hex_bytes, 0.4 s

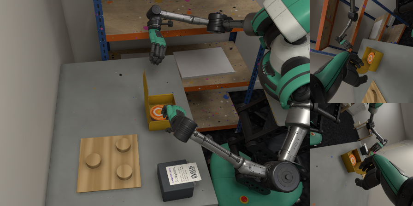R -1 904 1174, -32 86 -40, 51 -19 -84, 32, tips 15 23 124, 21 70 125, 4 70 125, -12 71 122, -27 73 109. L 56 904 781, -41 86 30, -26 20 -94, 32, tips 15 -23 124, 21 -71 125, 4 -71 125, -13 -71 122, -27 -73 109. Base. Camera 1068, 0 71 70, 100 0 0

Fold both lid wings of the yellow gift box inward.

6BE8CF8EB7CB7AE4C2AA38008008008008008008008008008008008008008008006D77768D48327B2B43AAB800800800800800800800800800800800800800800800800800800
